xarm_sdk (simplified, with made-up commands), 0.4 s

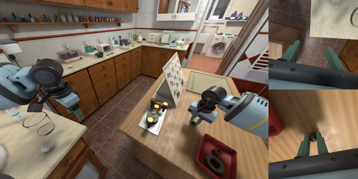R 560 -285 21, 0 1 -100, 62 78 1, 18. L 427 316 151, 1 0 -100, 36 93 0, 69. Base. Head 9 37. Camera 213 13 486, 79 12 -60, 15 -99 0
right.set_servo_cartesian([560.1, -284.5, 20.7, 179.6, -0.4, 141.7])
right.set_gripper_position(140)
left.set_servo_cartesian([427.2, 316.5, 151.4, -179.9, 0.4, 158.8])
left.set_gripper_position(535)
base.move(0.0, 0.0, 0.0)
head.move(8.7, 37.2)

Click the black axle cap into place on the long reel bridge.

right.set_servo_cartesian([557.0, -229.0, 58.8, 179.6, -0.4, 141.7])
right.set_gripper_position(62)
left.set_servo_cartesian([427.0, 316.7, 151.4, -179.9, 0.4, 158.8])
base.move(-0.1, -0.2, 0.0)
